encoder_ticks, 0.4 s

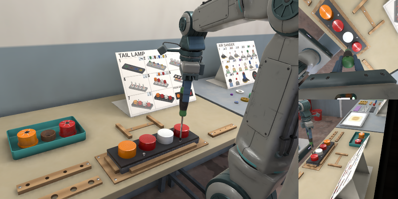R joints -4 -8 -22 115 -4 72 -69, 373 -120 1073, 1 -1 -100, 79 -61 2, 31. Torso joints 431. Base. Camera -117 388 1351, 74 -55 -40, -57 -82 6
2000,1955,1796,3352,2004,2871,1261,31,431,0,0,2048

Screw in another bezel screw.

2062,1963,1847,3358,2016,2863,1874,21,430,0,0,2048
